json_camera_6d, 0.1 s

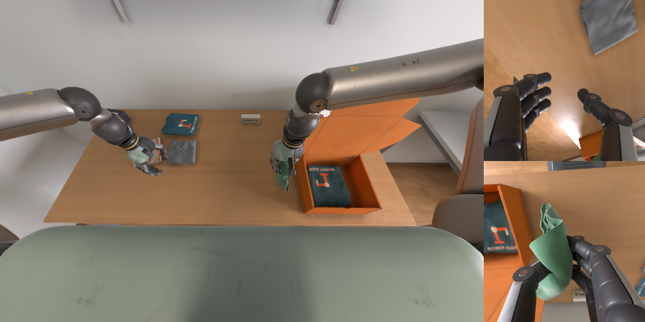R 145 16 599, -1 49 87, -100 1 -2, 1, tips 0 -9 145, 23 2 146, 0 10 149, -23 -3 145. L -330 8 647, 14 44 89, 49 -81 32, 39, tips 0 29 145, 23 -28 147, 0 -28 147, -23 -28 147. Base. Head 0 60. Camera 1619, 0 -49 -87
{"right": {"position": [0.145, 0.016, 0.599], "rotation": [0.017, 0.869, -0.494, -1.000, 0.011, -0.016], "gripper": 0.001, "thumb": [0.000, -0.009, 0.145], "index": [0.023, 0.002, 0.146], "middle": [0.000, 0.010, 0.149], "ring": [-0.023, -0.003, 0.145]}, "left": {"position": [-0.330, 0.008, 0.647], "rotation": [-0.859, -0.394, 0.327, 0.493, -0.807, 0.324], "gripper": 0.039, "thumb": [0.000, 0.029, 0.145], "index": [0.023, -0.028, 0.147], "middle": [0.000, -0.028, 0.147], "ring": [-0.023, -0.028, 0.147]}, "base": [0.000, 0.000, 0.000], "head": [0.001, 1.051]}

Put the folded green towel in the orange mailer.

{"right": {"position": [0.177, 0.013, 0.599], "rotation": [0.011, 0.868, -0.496, -1.000, 0.009, -0.006], "gripper": 0.000, "thumb": [0.000, 0.004, 0.139], "index": [0.023, -0.003, 0.144], "middle": [0.000, -0.002, 0.144], "ring": [-0.023, -0.006, 0.144]}, "left": {"position": [-0.330, 0.008, 0.646], "rotation": [-0.859, -0.394, 0.327, 0.494, -0.807, 0.324], "gripper": 0.039, "thumb": [0.000, 0.029, 0.145], "index": [0.023, -0.028, 0.147], "middle": [0.000, -0.028, 0.147], "ring": [-0.023, -0.028, 0.147]}, "base": [0.000, 0.000, 0.000], "head": [0.001, 1.051]}
